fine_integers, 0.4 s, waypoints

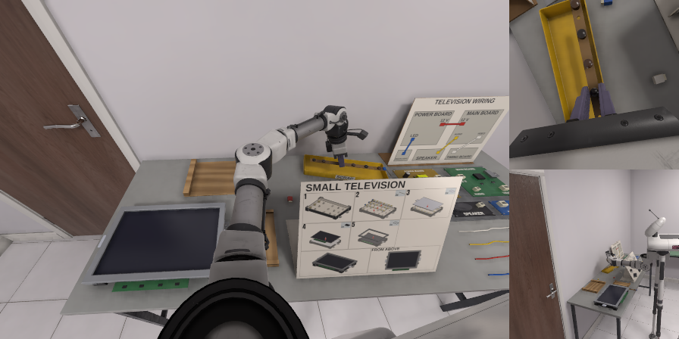R 707 -513 86, -17 -36 -92, -90 43 0, 17. Base. Camera 248 -21 623, 68 -18 -72, -25 -97 0
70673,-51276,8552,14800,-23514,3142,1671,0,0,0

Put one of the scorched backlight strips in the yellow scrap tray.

70664,-51233,8589,14797,-23507,3162,0,607,-1328,0
